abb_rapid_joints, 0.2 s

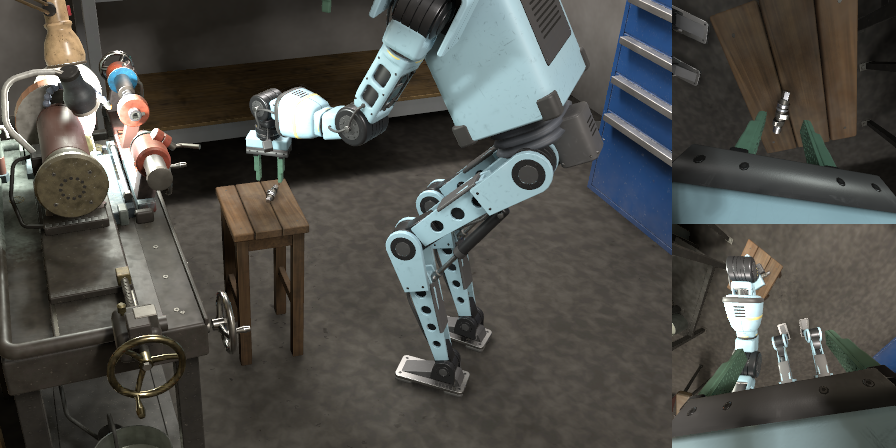R joints 121 6 -69 109 -82 110 -76, 365 25 995, 0 0 -100, 0 -100 0, 110. L joints 51 -8 -13 64 -2 -86 120, 507 116 522, 0 -1 -100, 97 25 -1, 48. Torso joints 350. Camera -466 1861 1615, 34 -78 -53, -91 -42 3
T_ROB_R: MoveAbsJ [121.3,6.4,-68.7,109.5,-82.3,110.0,-75.5], vmax, fine, tool0;
T_ROB_R: g_MoveTo 110.0;
T_ROB_L: MoveAbsJ [51.2,-7.8,-13.3,64.2,-1.8,-85.7,119.5], vmax, fine, tool0;
T_ROB_L: g_MoveTo 48.3;
Set_torso [350.4];

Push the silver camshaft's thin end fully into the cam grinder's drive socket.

T_ROB_L: MoveAbsJ [51.2,-7.7,-13.3,61.3,-2.2,-82.4,119.7], vmax, fine, tool0;
T_ROB_L: g_MoveTo 48.7;
